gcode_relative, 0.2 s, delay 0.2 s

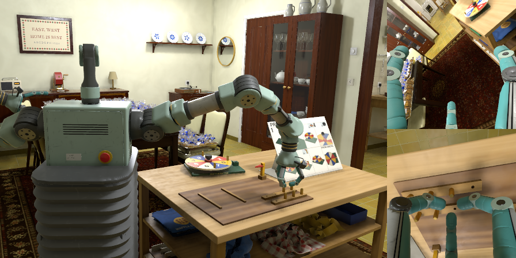R 42 -761 73, 1 0 -100, 22 98 1, 21, tips 0 -19 132, 16 9 132, -16 9 133. L 436 310 317, 39 -85 -35, -92 -33 -21, 142, tips 0 82 147, 71 -41 147, -71 -41 147. Base. Camera -1226 -270 572, 97 -9 -20, -8 -100 2

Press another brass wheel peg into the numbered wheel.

T1 G91 G1 X-0.5 Y-0.3 Z-2.9 A0.0 B0.0 C0.0 S21.1
